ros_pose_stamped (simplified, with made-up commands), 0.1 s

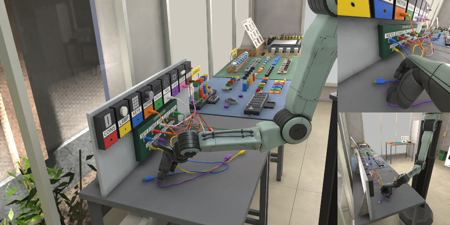R 581 -268 879, 44 -18 -88, -38 -93 0, 12, tips 22 34 129, 23 79 130, 8 53 90, -13 49 80. Base. Camera 825 767 1550, -26 -89 -36, -95 31 -8
pose: {position: {x: 0.5810, y: -0.2676, z: 0.8793}, orientation: {x: 0.952, y: -0.186, z: 0.239, w: 0.045}}
gripper: {position: 0.0124}
thumb: {thumb_x: 0.0222, thumb_y: 0.0343, thumb_z: 0.1287}
index: {index_x: 0.0233, index_y: 0.0788, index_z: 0.1301}
middle: {middle_x: 0.0076, middle_y: 0.0528, middle_z: 0.0897}
ring: {ring_x: -0.0133, ring_y: 0.0486, ring_z: 0.0797}
base: {forward: 0.0000, left: 0.0000, turn_left: 0.000}

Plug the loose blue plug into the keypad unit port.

pose: {position: {x: 0.5836, y: -0.2694, z: 0.8792}, orientation: {x: 0.954, y: -0.173, z: 0.240, w: 0.042}}
gripper: {position: 0.0127}
thumb: {thumb_x: 0.0219, thumb_y: 0.0336, thumb_z: 0.1284}
index: {index_x: 0.0232, index_y: 0.0783, index_z: 0.1302}
middle: {middle_x: 0.0076, middle_y: 0.0532, middle_z: 0.0904}
ring: {ring_x: -0.0133, ring_y: 0.0486, ring_z: 0.0798}
